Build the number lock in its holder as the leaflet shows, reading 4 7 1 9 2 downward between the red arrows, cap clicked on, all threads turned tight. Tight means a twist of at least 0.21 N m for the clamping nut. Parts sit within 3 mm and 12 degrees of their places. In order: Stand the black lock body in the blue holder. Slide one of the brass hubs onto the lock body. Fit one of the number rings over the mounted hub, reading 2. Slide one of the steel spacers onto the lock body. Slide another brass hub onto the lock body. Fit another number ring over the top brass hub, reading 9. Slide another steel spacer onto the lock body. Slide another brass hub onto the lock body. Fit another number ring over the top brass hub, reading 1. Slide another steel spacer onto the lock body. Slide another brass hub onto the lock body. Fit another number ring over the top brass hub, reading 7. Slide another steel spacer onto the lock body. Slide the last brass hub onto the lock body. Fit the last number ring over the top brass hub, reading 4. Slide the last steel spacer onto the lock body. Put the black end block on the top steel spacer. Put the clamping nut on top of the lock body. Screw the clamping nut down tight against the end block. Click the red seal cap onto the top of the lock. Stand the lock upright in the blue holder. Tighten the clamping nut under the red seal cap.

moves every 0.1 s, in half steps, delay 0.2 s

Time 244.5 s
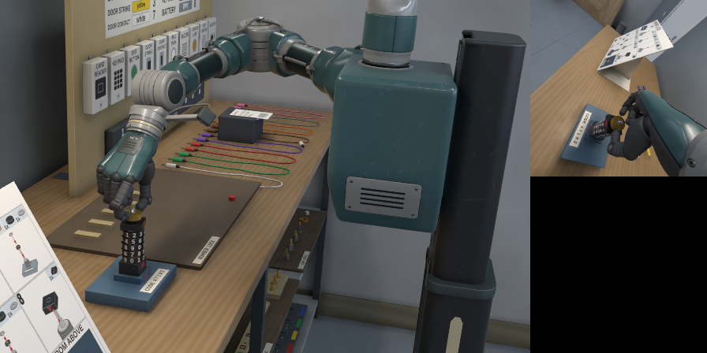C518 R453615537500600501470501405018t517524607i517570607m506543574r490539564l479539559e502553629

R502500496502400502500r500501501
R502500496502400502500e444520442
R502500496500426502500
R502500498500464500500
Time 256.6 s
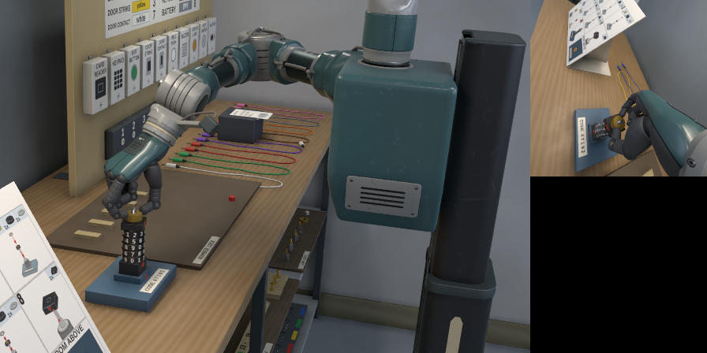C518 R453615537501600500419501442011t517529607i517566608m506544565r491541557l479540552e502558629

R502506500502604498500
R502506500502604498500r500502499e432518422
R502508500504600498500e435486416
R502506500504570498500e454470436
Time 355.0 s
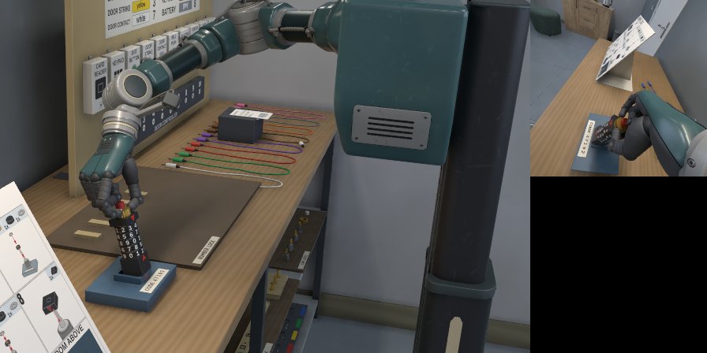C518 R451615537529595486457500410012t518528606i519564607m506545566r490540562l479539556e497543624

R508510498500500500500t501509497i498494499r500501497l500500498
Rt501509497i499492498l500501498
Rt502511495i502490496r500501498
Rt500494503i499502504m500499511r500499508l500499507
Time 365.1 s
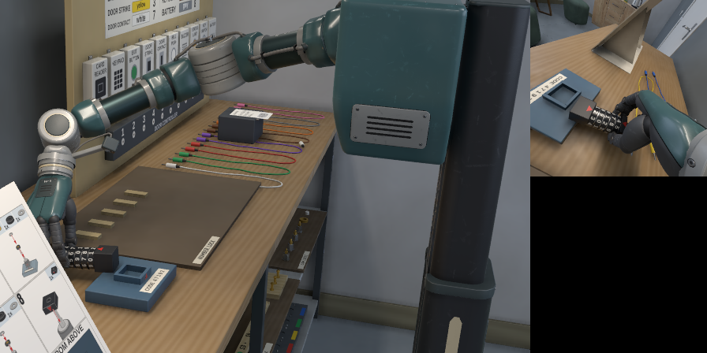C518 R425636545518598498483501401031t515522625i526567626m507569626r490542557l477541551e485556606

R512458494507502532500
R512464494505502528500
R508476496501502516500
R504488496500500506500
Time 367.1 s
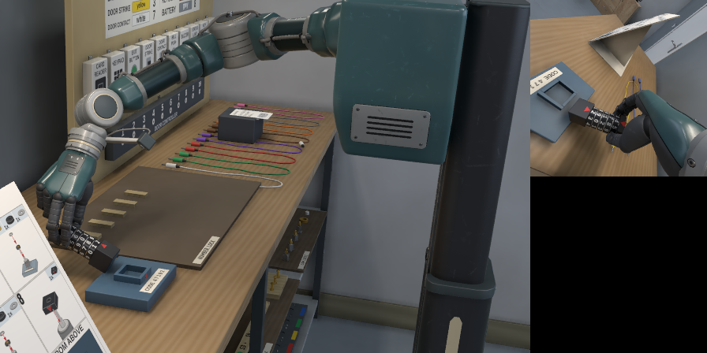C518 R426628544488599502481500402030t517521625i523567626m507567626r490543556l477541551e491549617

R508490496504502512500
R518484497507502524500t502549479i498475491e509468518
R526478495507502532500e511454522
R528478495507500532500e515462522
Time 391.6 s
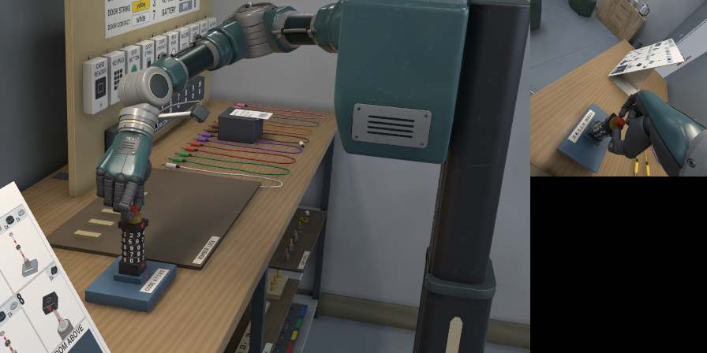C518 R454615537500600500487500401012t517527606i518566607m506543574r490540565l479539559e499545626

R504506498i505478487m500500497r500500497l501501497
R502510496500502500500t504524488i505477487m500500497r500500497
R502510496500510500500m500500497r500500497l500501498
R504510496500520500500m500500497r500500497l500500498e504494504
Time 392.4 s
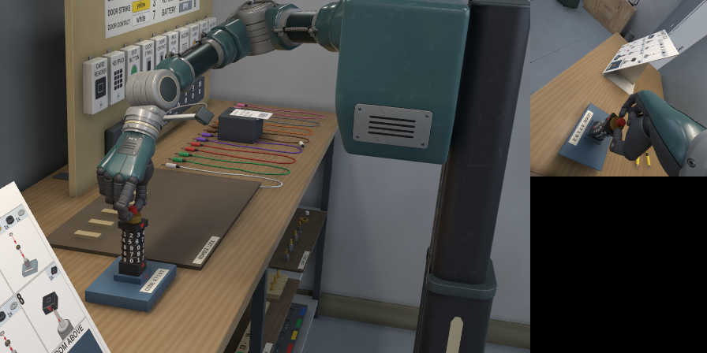C518 R454615537500600500473500404012t515528606i517566607m506543566r490540558l479540553e500544627

R504512498500530498500m500501498r499501499l500501499
R504512498500530498500
R504510498500522500500
R504510498500512500500t509524487m500501500r500501499
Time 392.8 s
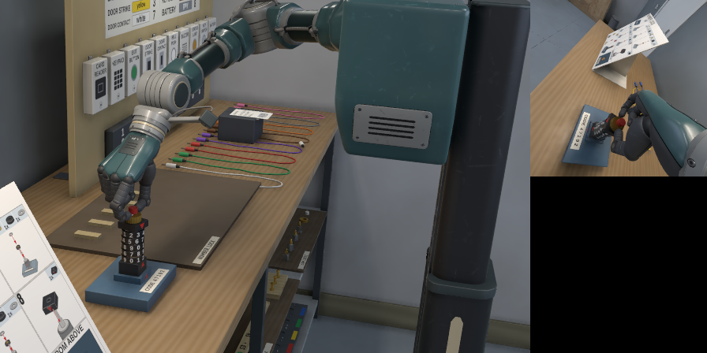C518 R454615537500600500454500411012t513528606i518565607m506544563r490542557l478541552e501543628

hold
hold
R504512498500508498500
R504512498500516498500
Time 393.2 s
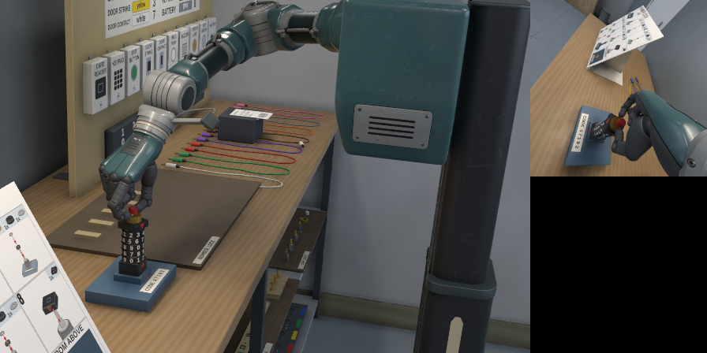C518 R454615537499600500448500415012t512528606i518565607m506545563r490543556l478542551e502544628

R504512498500524498500
R504512498500524498500
R504512498500518498500
Rt511524487i504478488
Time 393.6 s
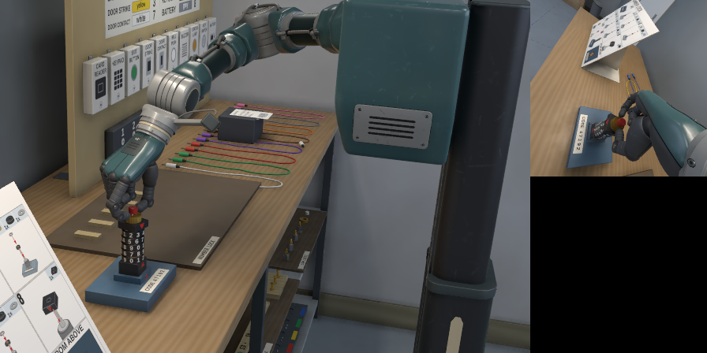C518 R454615537500600500439500421012t511528606i518566607m506545563r490543556l478542551e502546628

hold
hold
R504512498500510498500
R504512498500518498500
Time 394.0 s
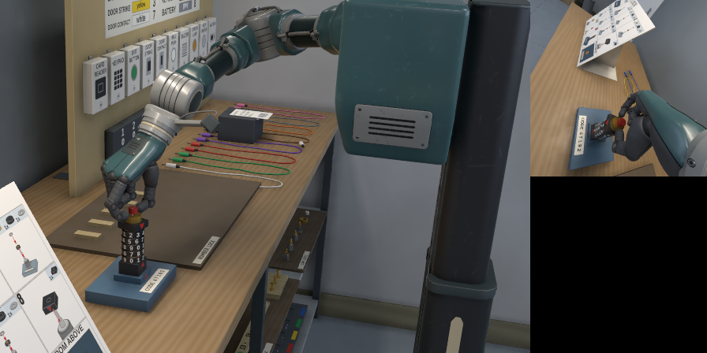C518 R453615537500600500435500424012t511528606i518566607m506545563r490543556l478542551e503547628

R504512498500524498500t512525487
R504512498500524498500
R504512498500518498500
hold
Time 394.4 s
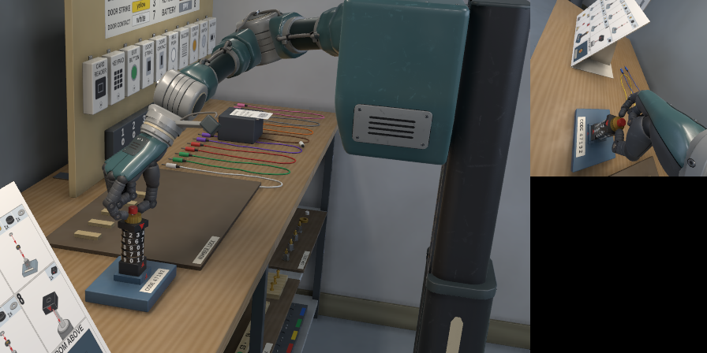C518 R453615537500600500427500431012t511528606i518566608m506545563r490543556l478542551e503549628

hold
R504512498502506500500t510519491i503483492
R504512498502510500500t504507498i501494498
R506510498500514498500t499499500i499500500
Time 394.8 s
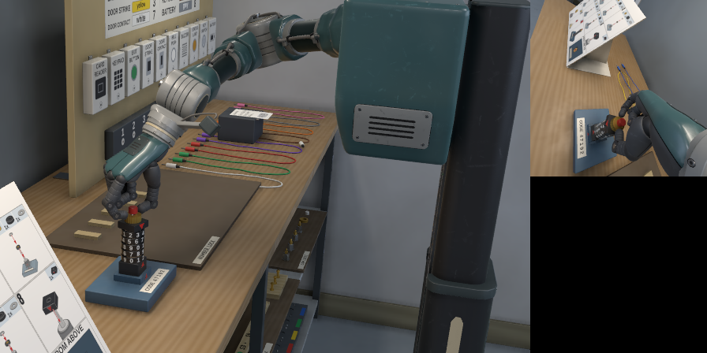C518 R453615537500600500424500435012t512528606i518566608m506545563r490543556l478542551e503550628

R506508496500516498500t499498500i499501500
R504504498500518498500t500497500i499502500
R504496498500520500500t499497500i499503500
R504494498500516500500t499497500i499504500e496502494
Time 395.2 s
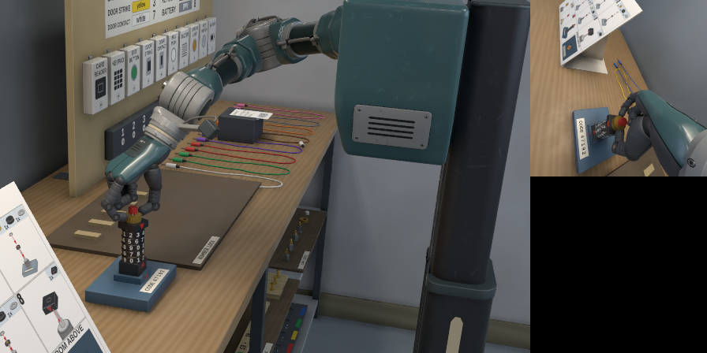C518 R454616537500600500417500444015t511527606i519567607m506545563r490543556l478542551e504553627

R502498496500512500500
Rt502499500m500499504r500498502l500499502
Rt504499500m500498507r500498506l500499503
Rt505499500m500498508r500500505
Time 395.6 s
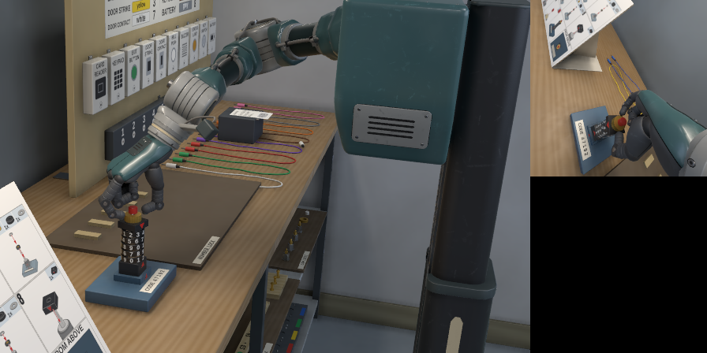C518 R454615537500600500413500451019t510524606i517571607m506545563r490543556l478542551e503553627

Rm500500506r500500503l501498503
Rt502500500i499500500m500500504r500500502l501498503
R502498500500496500500r500500502l501499503
R500494500500490500500r500500502
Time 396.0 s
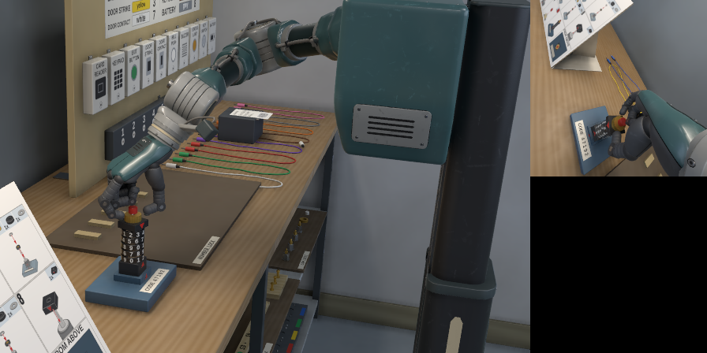C518 R454615537500600500413500451019t515523606i517571608m506543572r490541562l479539555e503554627

R500494500500476500500t501500500m500500501r500500502l500500502
R500498498502460502500r500500502
R500498496502442502500l500500502
R500498496500432502500r500499501
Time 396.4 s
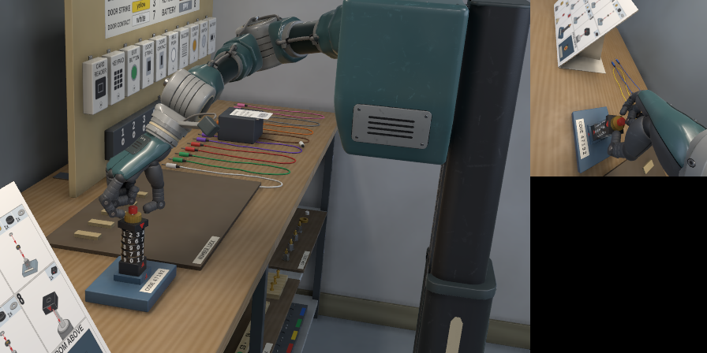C518 R454614537500600500419500441019t516523606i517571607m506543574r490541564l479539558e504552628

R498496498500430502500e480440495
R498498498500434502500
R498496496500454502500
hold
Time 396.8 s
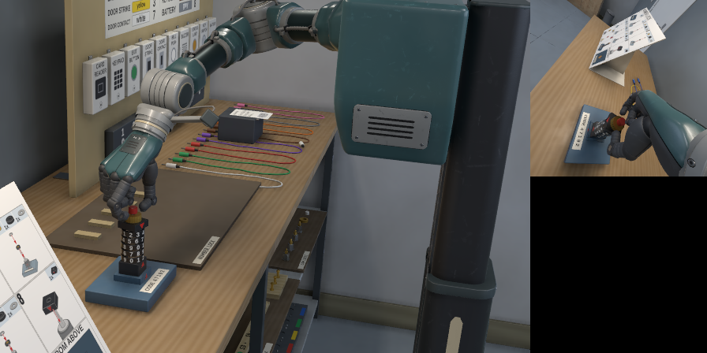C518 R454615537500600501456501410019t517523606i517571607m506543574r490540566l479539560e501542628

hold
hold
R502488498500506500500e502490502
R502474496500512500500e504482504
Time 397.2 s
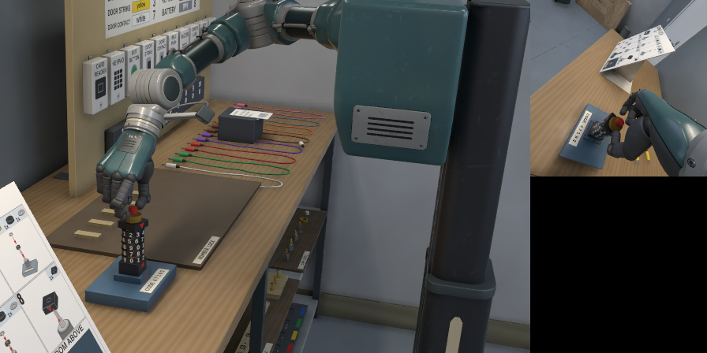C518 R454614537500600500470500405019t517523606i517571607m506543574r490540566l479539560e499540627

R502458496500518500500e508476508
R502452498500522500500e508474506
R500456498500520500500e510476510
R500468498500516498500e506482506
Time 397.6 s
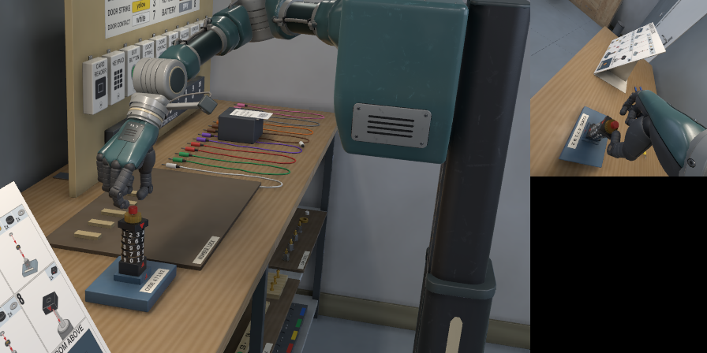C518 R454608537500600500460500408019t517523606i517571607m506543574r490540566l479539560e500537628

R502484496500510498500
hold
hold
hold
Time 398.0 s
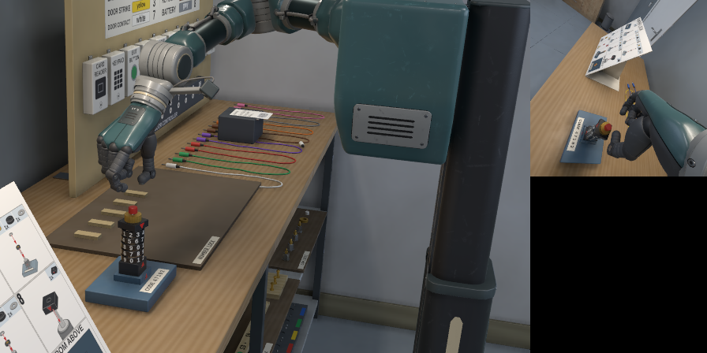C518 R453603537500600500451500413019t517523606i517571607m506543574r490540566l479539560e501533629

Rt500499502i500501503m500500501
Rt501495509i500508511m499501512
Rt502483517i501521517m498515535
Rt499472515i505529513m499537546
Rt500472507i506520505m501557535
Rt498484501i506508500m502546515
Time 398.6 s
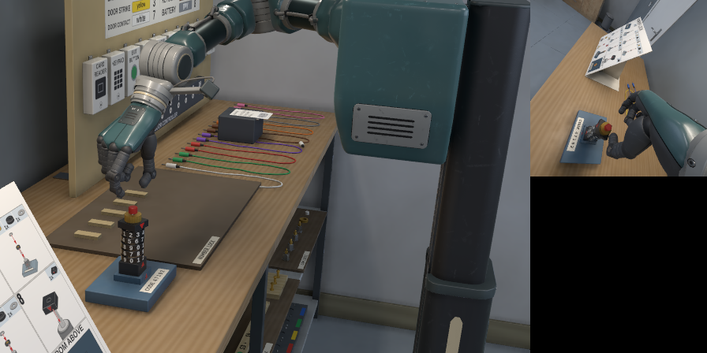C518 R453603537500600500451500413032t518516616i516582620m505545591r490540566l479539560e501533629

Rt498493499i503504499m501527502
Rt498498499m500510499
hold
R502504498t500507501i500494501m500495499
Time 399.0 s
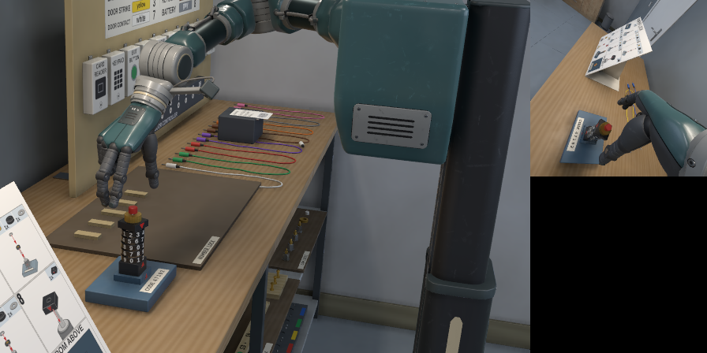C518 R453603537500600500451500413096t516489623i523603625m506603626r490540566l479539560e501533628

R504516498t500513502i500488501m500488500
R504524498t500516501i500489500m500488500
R506528498t500512500m500488500
R504526496t500510500i500493499m500488500
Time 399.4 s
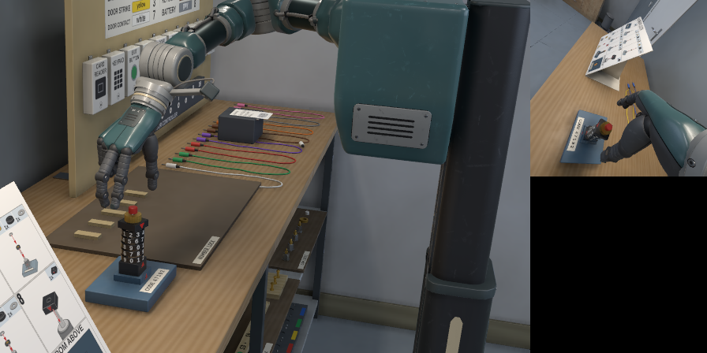C518 R453604537500600500451500413088t515495624i523597627m506600625r490540566l479539560e501534629

R504524496i500489500m500488500
R502520498t500506500i500489500m500495500
R502518498i500495500m500495500
R502518498i500498500
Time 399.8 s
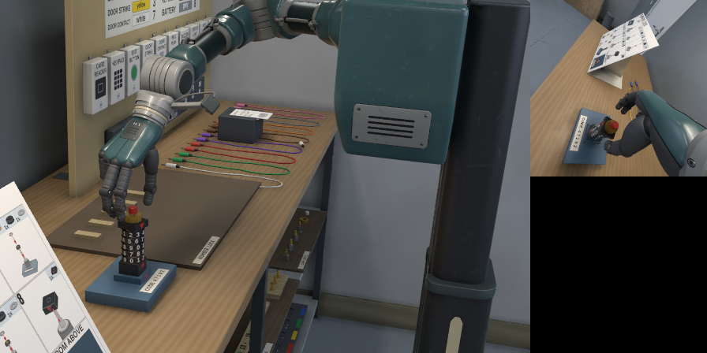C518 R454610537500600500451500413058t515510625i523583625m506582625r490540566l479539560e501537628

R502520496i500498500
R502518498t500510499i500494500m500495499r500500498l500501498
R502518498t500502500i500499500m500499500r500501500l501500500
R502514498t500499500i500501500m500501500r500500501
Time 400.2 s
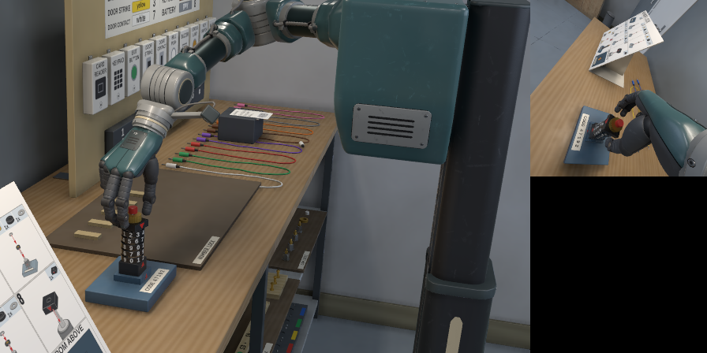C518 R454614537500600500451500413050t515514625i523579625m506579625r490540566l479539560e501540628

Ri500503500l500500501
hold
hold
hold
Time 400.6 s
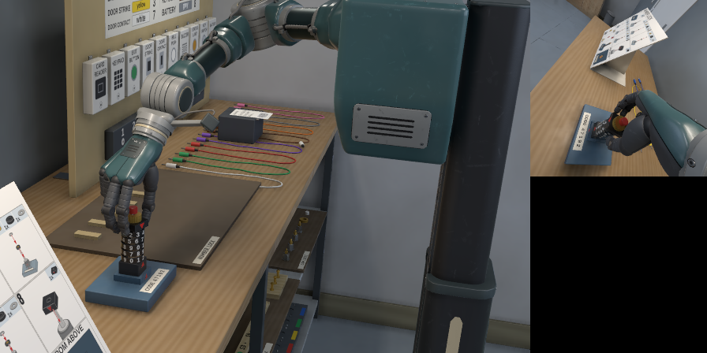C518 R454616537500600500451500413049t515515624i523579625m506579625r490540566l479539560e501541627

hold
hold
R500498498
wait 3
Rt500506500i500494500m500494500
Rt500512500i500489500m500489500
Rt500512500i500488500m500488500
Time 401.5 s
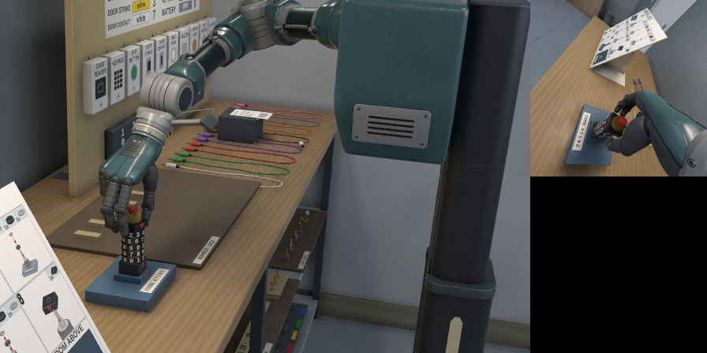C518 R454616537500600500451500413049t515515624i523579625m506579625r490540566l479539560e501541627

Rt500509498i500496499m500496499r500500499l500500499
Rt502522493i499490497m500491496r500500497l500500497
Rt503535486i498483494m500483493l501500497
Rt504536485i498481494m500482493r500500497
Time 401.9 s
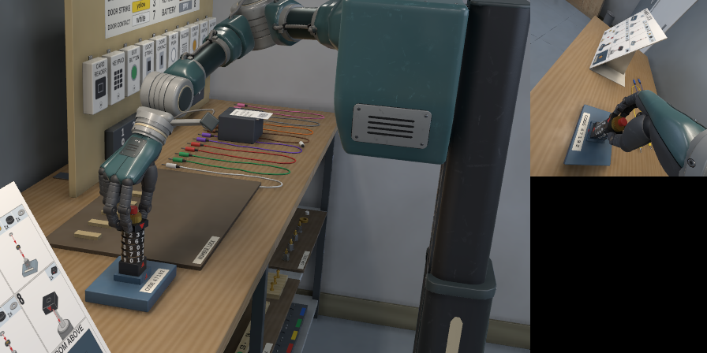C518 R454616537500600500451500413028t515525624i524569625m506569625r490540566l478539560e500541627

Rm499481493r500500497l501501498
R502500496500498500500t504533486i498483495m499483493r500500497l501501498
Rt503530488i498484496m499485494r500500497l500500498
Rt503527491i499486497m499486495r500500497l500500498
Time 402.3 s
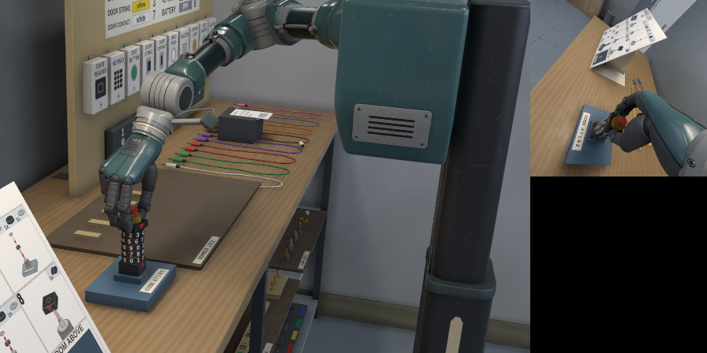C518 R454616537500600500451500413023t515529623i523567625m506567625r490540562l479540556e500541627

R502500498t502523493i499488497m499488496l500500498
R502500498500494500500t502519495i499490498m499489497r500501498l500501498
R500500498500482502500t501514496i499492498m500491497l500501498
R500502498500474502500t501511498i499493499m500493498r499501498e492490494
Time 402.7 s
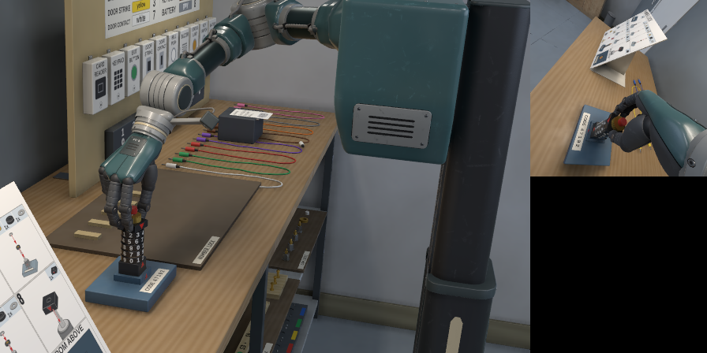C518 R454615537500600500452500412024t515528624i524567625m506568625r490540559l479540554e500540627

R502502498500472500500t500508498i500495499m500495498r499501499l500501499
R502502498500478500500t500508499r499502499
R502502496500488500500t500507499i500495499m500496499r500501501l500500501
hold
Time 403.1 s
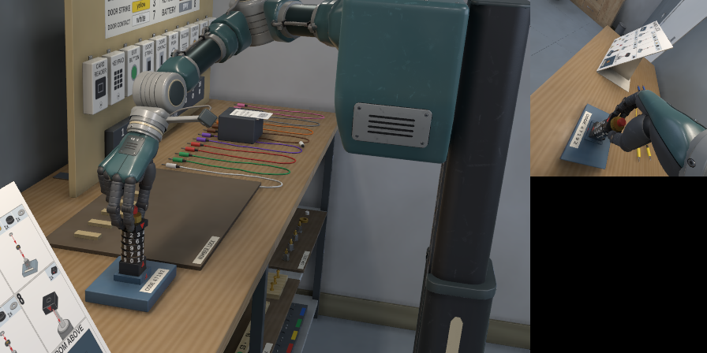C518 R454615537500600500466500406025t516527624i524568626m506567625r490541557l478541552e499538627

Rr500500502
Rt500507498i499496499m500497499l501499501
Rt500506499i499497499r500499502l501499502
Rt500505499m500498499r500499503l501499503
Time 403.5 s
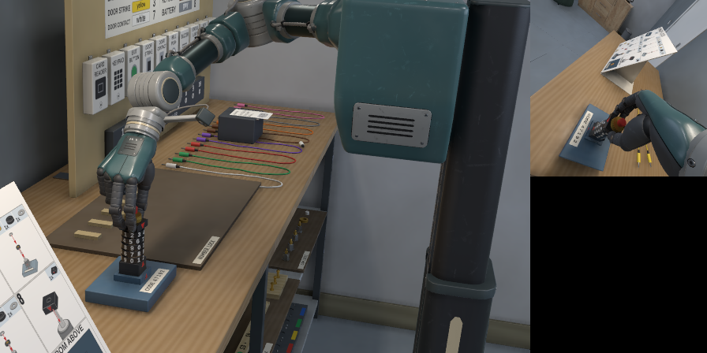C518 R454615537500600500472500404026t516526625i524567626m506566625r490542558l478541553e499539626

R502502500t500506499m500497499
Rt500510498i500495499m500496499r500500501l500500501
Rt500511498i500494499m500495499r500500498l500501498
R502502498
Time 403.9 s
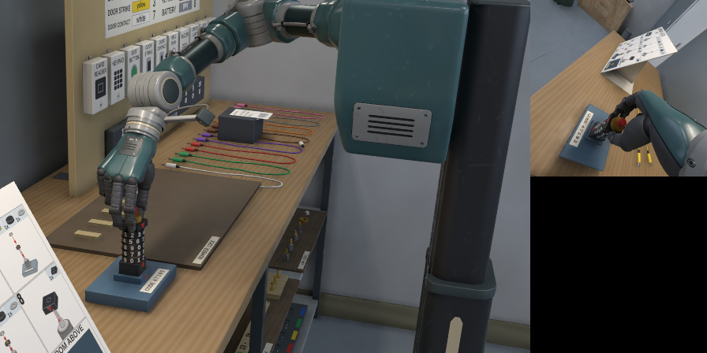C518 R454616537500600500472500404026t515526625i524567626m506567625r490541561l479540555e499539626

Rt500509498r500501497l500501498
Rt500507498i499495499m500496499
Rt500506499i499496499r500501500
Rt500505499m499497499r500500501l500499501
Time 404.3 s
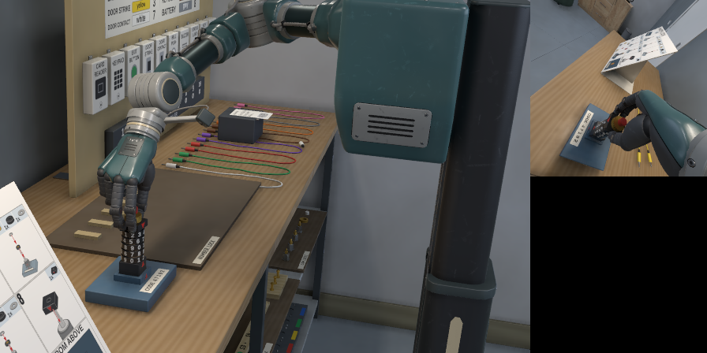C518 R454616537500600500472500404025t515527625i524567626m507567626r490542559l479541553e499539626

R502500498502496500500i500497499r500499502
R502500498502490500500r500499502l500499502
R502500498500488500500m500497499r500499502
R502500498500486500500t500508498i499495499m500496499
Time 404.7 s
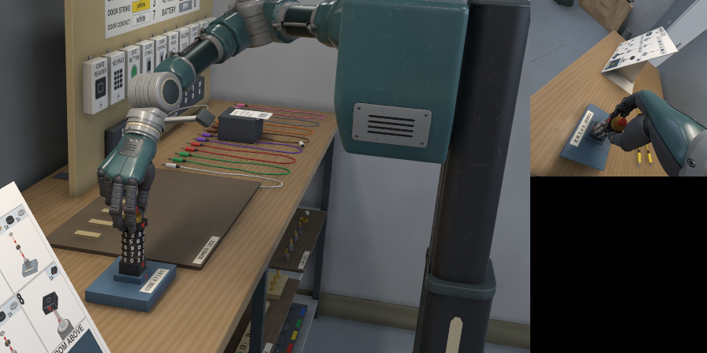C518 R454616537500600500472500404026t515526625i524567626m506567626r490542559l478540554e499539626

R502500498500488502500t500509498i499494499m500495499r500500499l501501499
Rt500510498i499493499r500501498l501501498
Rm500495498r500501497
Rt501511498l500500498
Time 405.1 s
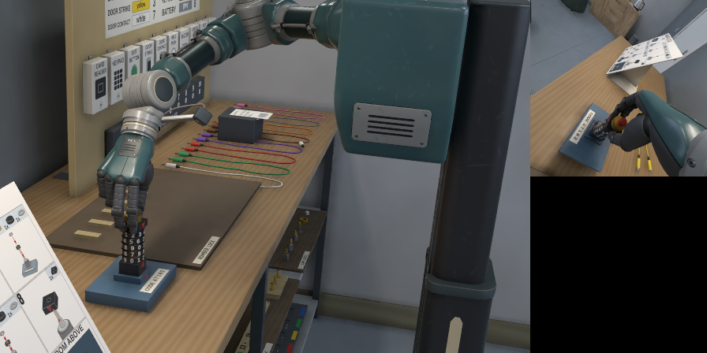C518 R454616537500600500482500402026t515526624i524568626m506567626r490541560l479540554e499541626

Rt501509498i499495498r500501498l500501498
Rt500507499i499496499m500497499r500500499l500500499
Rt500503500i500498500m500498500l500500501
Rt499500500i500500501m500499500r500499502l500499502
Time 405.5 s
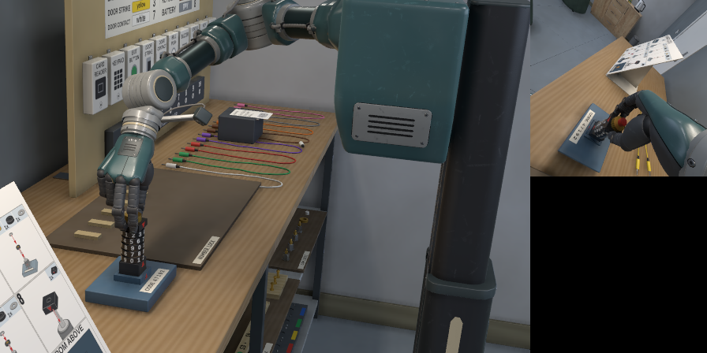C518 R454616537500600500482500402026t515527625i524568626m506567625r490542558l479541552e498540626

Rt500499500i500501500m500501500
Rt500497500i500503500m500503500r500500502l501499502
Rt500496499i500504499m500504499r500500502
Rt500493499i500507499m500508499r500499504l501499503
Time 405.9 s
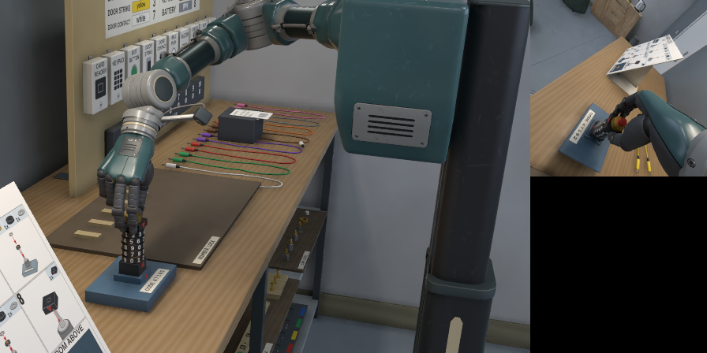C518 R454616537500600500482500402029t515525625i524569626m506568626r490541559l478540554e498540626

Rt500490500i500510500m500511500r500500502l500500502
Rt500492500i500508500r500499504l500500503
Rm500504500r500500502l500500502
Rr500500502l500500502
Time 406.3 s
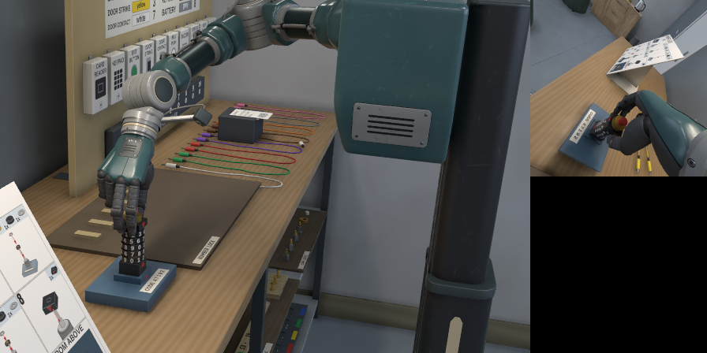C518 R454616537500600500482500402045t515517624i524577626m506577625r490541562l479539556e499541626

Rr500500502
Rl500500501
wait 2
R500508498498502494500e494504494
R500516498498502486500
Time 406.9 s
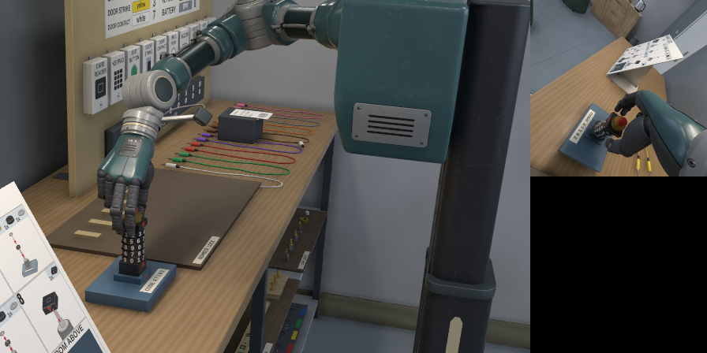C518 R454616537500600500482500402054t515513624i524582626m506581625r491540566l479539559e499541626

R498520498499504484500
R498518496497504484500
R500520498497504484500
R502518498496502486500
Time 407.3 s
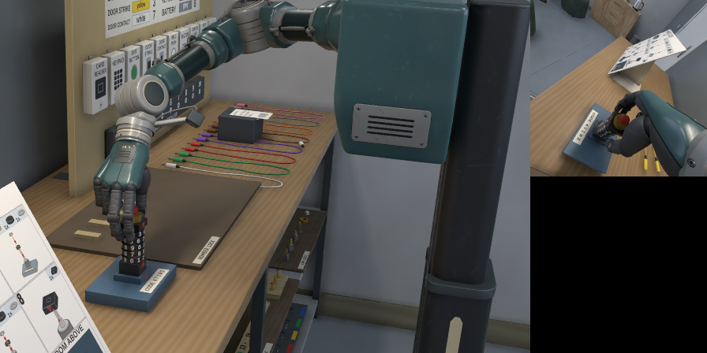C518 R454619537509600498480500402054t515513624i524582626m506581625r490540566l479539559e497542624

R502510498
hold
hold
hold
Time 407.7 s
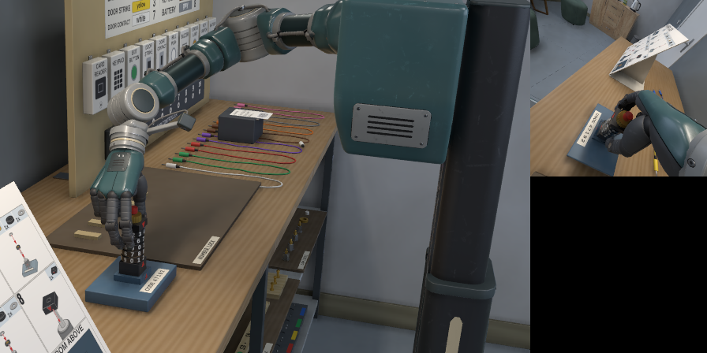C518 R455622537517599496479500402054t515513624i524582626m506581625r490540566l479539559e496546623

hold
hold
R500498496
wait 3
Rt500506500i500494500m500495500
Rt500511500i500489500m500489500
Rt500512500i500488500m500488500
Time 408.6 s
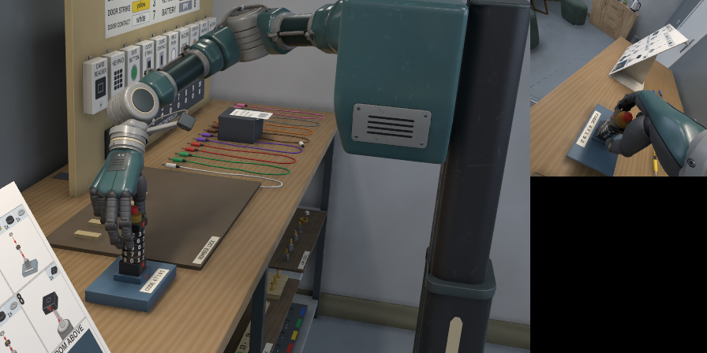C518 R454622537516599496479500402054t515513624i524581626m506581625r490540566l479539559e496546623

Rt500502500i500498500m500499500
Rt501505499i499498499m500500499r500500498l500500499
Rt501511498i499496499m500497499r500500497l501500497
Rt501513497i499494498m500495498
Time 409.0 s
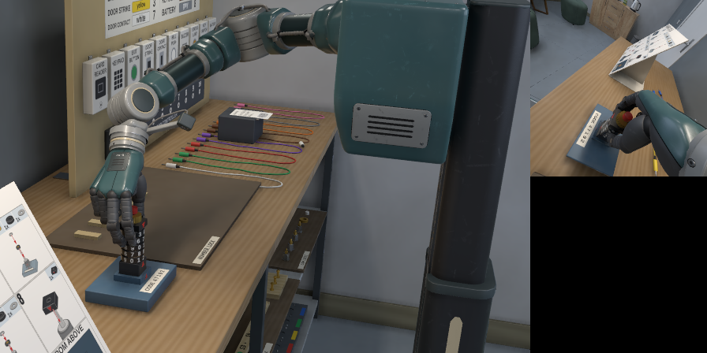C518 R455622537516599496479500402036t515521625i524572626m506572625r490540566l479539559e496546623

Rt501513497i500493499m500494499r500500497l501501497
Rt501513497i500493499m500494499r499500497
Rl500500498
Rr500500497l500500498
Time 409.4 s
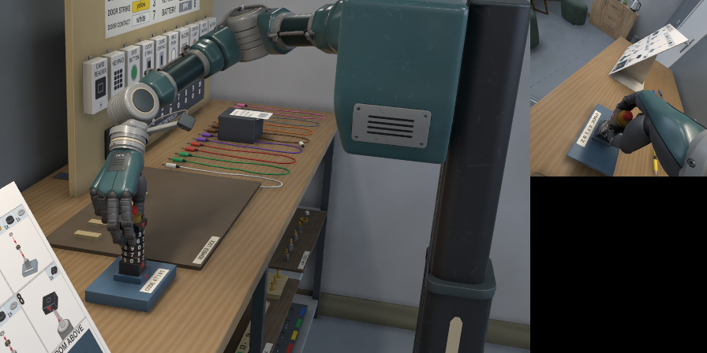C518 R454622537516599496479500402032t515524624i524570625m506571625r490540562l479540555e496546623

Rl500500498
hold
R502498498r500501498l500501498
R502498498500496500500
R502498496500490500500
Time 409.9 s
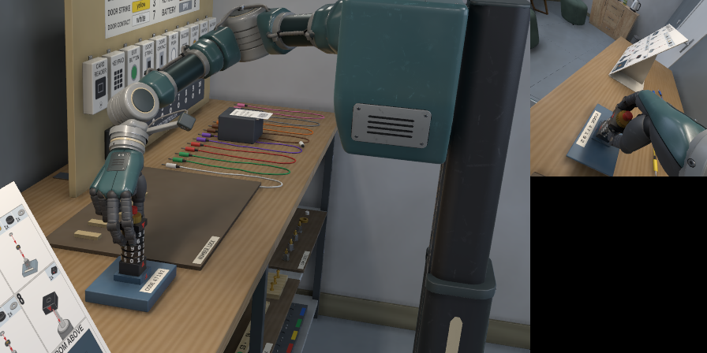C518 R454622537516599496479500402031t515524624i524570625m506570625r490540559l479540553e496546623

R502498496502482500500r499501499l500501499
R502498496502478500500
R502498496500480500500e488504488
Rr500501499
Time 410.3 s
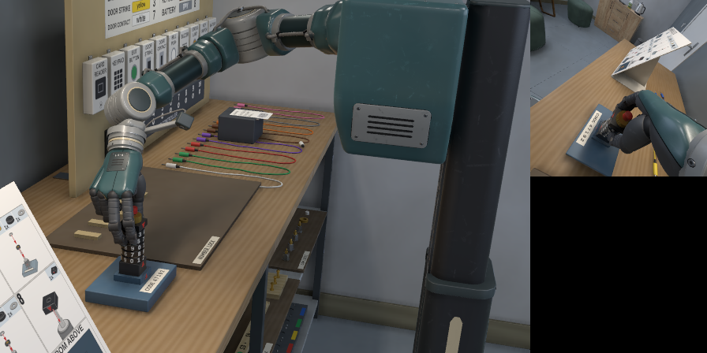C518 R454622537517599497485500401031t516523624i524570625m506570625r490541557l478541552e495547622

hold
hold
Rt499507498i499497499m500498499
Rt501500500i500499500m500499500
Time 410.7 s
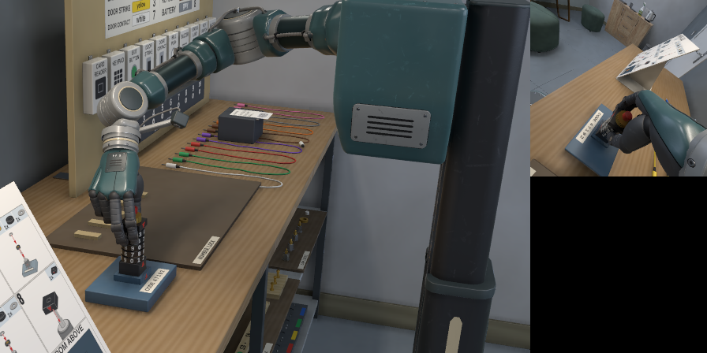C518 R454622537517599498494499400031t517523624i524570625m506569625r490542556l478542551e494547620

Rt500499500i500501500m500501500
Rt500499500i500502500m500502500
Rt500499500i500503500m500503500
Rt500498500i500503500m500503500
